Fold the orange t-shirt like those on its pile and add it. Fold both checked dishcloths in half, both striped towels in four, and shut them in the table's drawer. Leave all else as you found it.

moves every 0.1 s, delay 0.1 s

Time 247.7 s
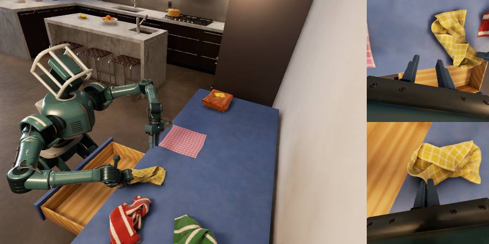C534 R457716431522582553591463520002e370668387 L483700478502592462444470423036e462656571

hold
hold
L499501497498499502500
L498503495495499505497
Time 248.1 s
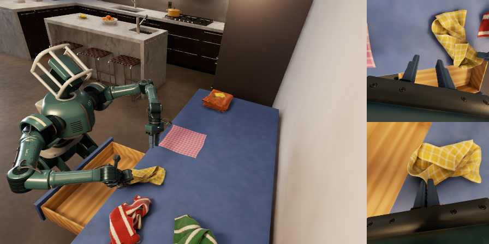C534 R457715431522582553591463519002e370668387 L483700478502592462444469423036e462656571

L498505493492498508500
L497506490490498510500
L496506489490498512500
L497506489490497512496
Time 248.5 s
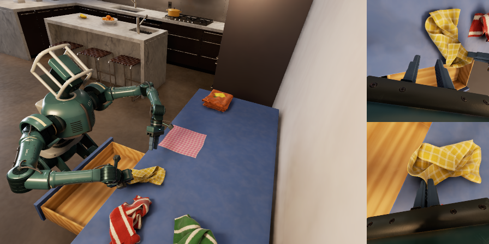C534 R457715431522582553591463520002e370668387 L481702474491587451451453426033e463661572

L497506488489497512500
L496506489489497511500
L497506490489497511500
L497505490490498511500
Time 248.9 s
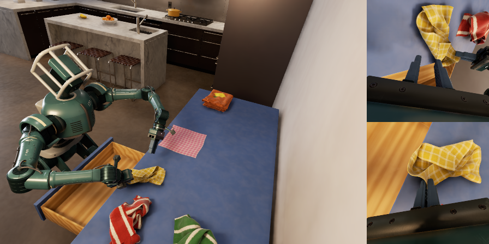C534 R457715431522582553591463520002e370668387 L480705470478575438465434433029e464669573

L498504492492498509500
L498502494494498506497
L499501497496499503500
hold
